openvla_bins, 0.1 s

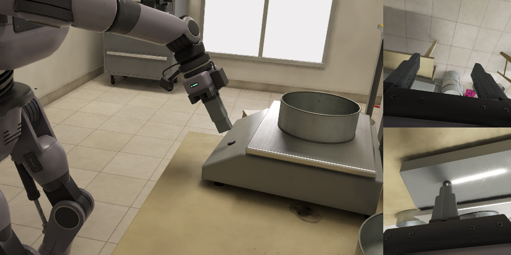R 68 -4 893, 43 89 17, 34 -34 88, 0. L -94 -246 1089, -6 93 37, 22 -35 91, 94. Camera 424, 6 -93 -37

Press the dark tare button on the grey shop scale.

131 133 129 128 128 128 0 128 128 128 128 128 128 255
